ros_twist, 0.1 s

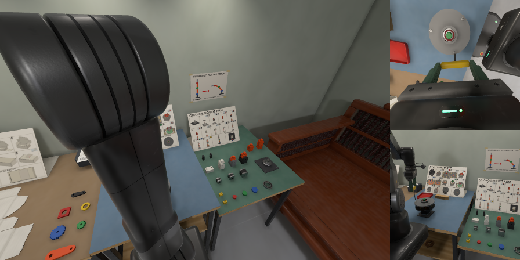R 343 63 222, 0 0 -100, -95 -31 0, 71. Base. Camera -87 -29 740, 77 -27 -58, -33 -94 0

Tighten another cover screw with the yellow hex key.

twist: {linear: {x: -0.001, y: -0.001, z: 0.004}, angular: {x: -0.01, y: -0.03, z: 1.97}}
gripper: {position: 0.061}
cmd_vel: {linear: {x: 0.000, y: 0.000}, angular: {z: 0.00}}
